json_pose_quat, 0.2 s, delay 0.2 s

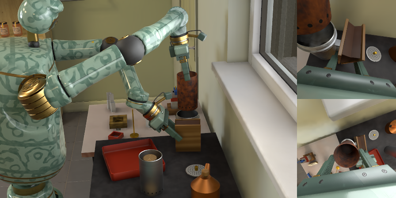R 633 -54 291, 16 -7 -98, -33 -94 1, 76. L 571 -121 78, 66 -24 -71, -35 -94 -1, 44. Base. Camera 90 -1549 885, 23 89 -40, 96 -27 -5
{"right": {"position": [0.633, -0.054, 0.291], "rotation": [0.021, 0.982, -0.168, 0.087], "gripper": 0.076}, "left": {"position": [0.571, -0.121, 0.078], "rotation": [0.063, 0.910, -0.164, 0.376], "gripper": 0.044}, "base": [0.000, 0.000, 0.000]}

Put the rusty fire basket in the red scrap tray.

{"right": {"position": [0.634, -0.054, 0.290], "gripper": 0.066}, "left": {"position": [0.572, -0.121, 0.076], "rotation": [0.063, 0.910, -0.164, 0.375], "gripper": 0.060}}
